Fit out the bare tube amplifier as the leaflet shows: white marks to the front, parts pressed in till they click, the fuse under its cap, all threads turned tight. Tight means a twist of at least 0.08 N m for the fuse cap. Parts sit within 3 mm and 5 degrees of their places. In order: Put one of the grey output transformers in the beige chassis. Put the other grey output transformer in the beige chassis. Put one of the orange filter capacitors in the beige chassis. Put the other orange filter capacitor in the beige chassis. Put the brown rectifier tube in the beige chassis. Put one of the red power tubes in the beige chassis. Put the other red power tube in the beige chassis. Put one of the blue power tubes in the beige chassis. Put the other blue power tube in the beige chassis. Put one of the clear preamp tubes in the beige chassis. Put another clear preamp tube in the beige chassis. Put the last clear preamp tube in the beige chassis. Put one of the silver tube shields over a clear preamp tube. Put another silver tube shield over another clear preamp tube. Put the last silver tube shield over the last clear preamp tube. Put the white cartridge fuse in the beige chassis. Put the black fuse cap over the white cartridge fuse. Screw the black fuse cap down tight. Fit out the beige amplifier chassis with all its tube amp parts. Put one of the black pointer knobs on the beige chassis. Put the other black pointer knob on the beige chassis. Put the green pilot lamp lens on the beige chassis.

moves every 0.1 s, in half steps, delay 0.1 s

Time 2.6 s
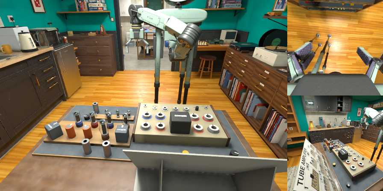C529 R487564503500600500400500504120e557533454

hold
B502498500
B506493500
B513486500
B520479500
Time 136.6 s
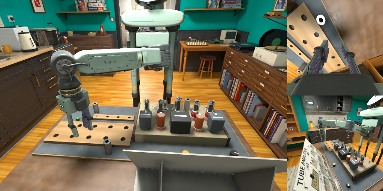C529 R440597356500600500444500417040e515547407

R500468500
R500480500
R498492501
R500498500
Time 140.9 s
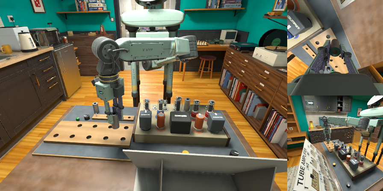C529 R472588364500600499444499417027e546541416

R597452571
R600460572
R602468573
R604476574
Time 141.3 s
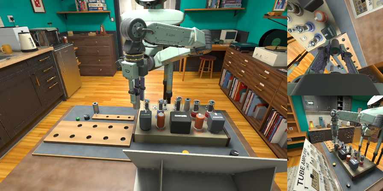C529 R493577379500600499444499417027e565537431

R605482576
R606490578e574506602
R607500577e570512612
R604512574
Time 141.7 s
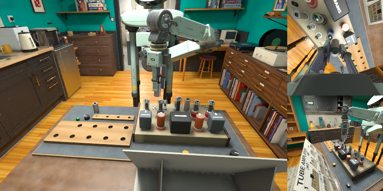C529 R515573395500600499444499417027e582538451

R596524570
R575540555e539530589
R551548536e522510576
R527544521e510496553
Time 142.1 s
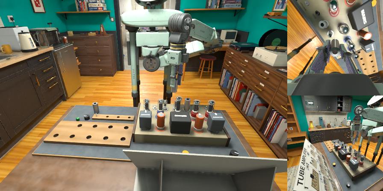C529 R535578410500600499444499417027e594545472

R510530508e501490528
R503516501
hold
hold
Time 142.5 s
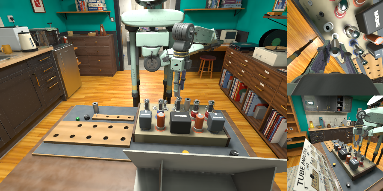C529 R538585413500600500444500417027e595544480

hold
R500506500
R500516500498500501500
R500534500
R500550500
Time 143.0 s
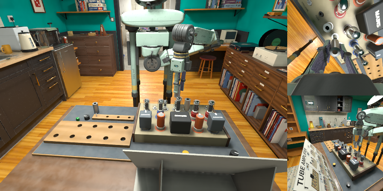C529 R538587413500600500444500417027e595545480

R500560500
R500558500
R500544500
R500528500
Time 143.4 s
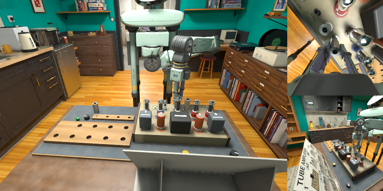C529 R538598412500600500444500417027e597551480

R500518500
R500514500
hold
R500502500
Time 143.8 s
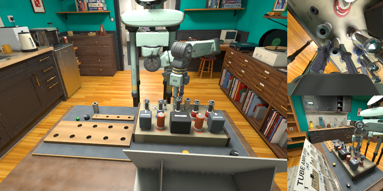C529 R538603412500600500444499417027e598553480

hold
hold
R500504500
R500508500
R500510500
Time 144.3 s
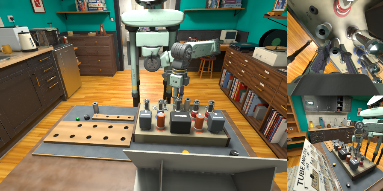C529 R538604412500600500444499417027e598554480

R500510500
R500514500
R500516500
hold
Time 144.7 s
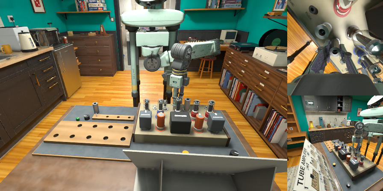C529 R538605412500600499444499417027e598554480

R500516500
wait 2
R500506500
R500498500
R500496500
hold
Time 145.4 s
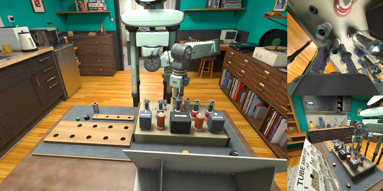C529 R538605412500600500444499417027e598554480

hold
R500500500
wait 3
R500500500500500500513
hold
hold
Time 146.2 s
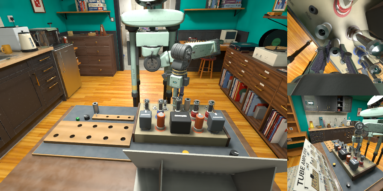C529 R538605412500600499444499417031e598554480

hold
hold
hold
R500492500
R500474500
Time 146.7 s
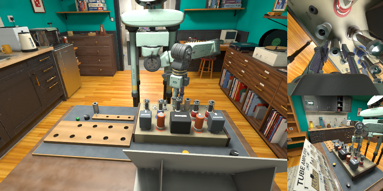C529 R538605412500600500444499417040e598554480

R498456501
R494446502
R478448502
R443460507
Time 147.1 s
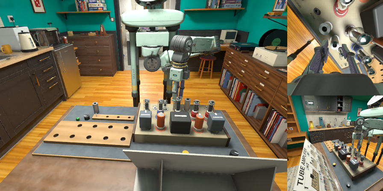C529 R537595413500600499444499417040e597550480

R410474512
R389488515502500499500
R383496517e458464415
R379500517e454482401
